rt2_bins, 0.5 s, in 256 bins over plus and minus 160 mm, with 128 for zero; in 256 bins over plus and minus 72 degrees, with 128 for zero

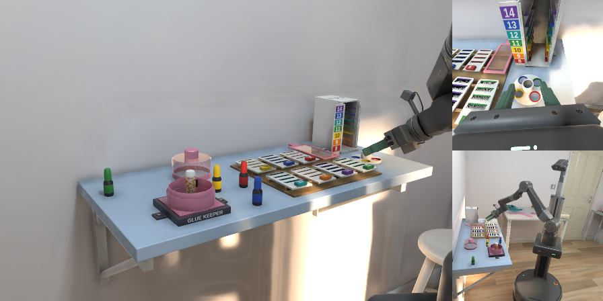R -63 -678 35, 54 -62 -57, -76 -65 -1, 52. Camera 400 375 333, -6 -96 -27, -100 6 1

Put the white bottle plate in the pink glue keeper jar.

0 136 118 120 128 128 129 133
